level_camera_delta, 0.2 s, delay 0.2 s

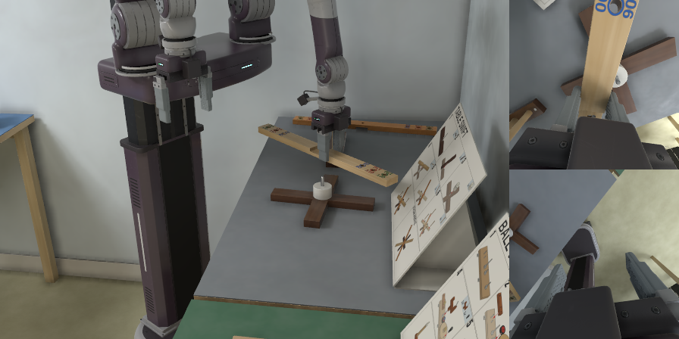R -160 402 1204, 0 100 0, -77 0 -64, 94. L 175 614 1440, 1 100 1, -79 1 -61, 40. Base. Camera 739, -2 41 91, 100 4 0

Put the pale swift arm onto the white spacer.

R500500500500500500500 L511518460499519500490 B500500500
